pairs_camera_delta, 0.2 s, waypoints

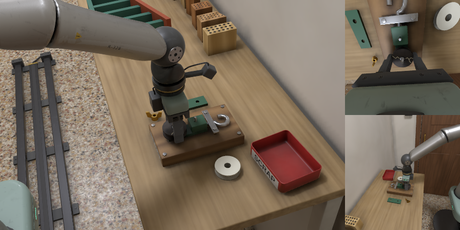R 5 30 938, 8 73 68, 29 63 -72, 55. Camera 1552, -8 -73 -68

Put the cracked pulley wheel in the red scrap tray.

position x=-2 y=-16 z=-15 grip=-10
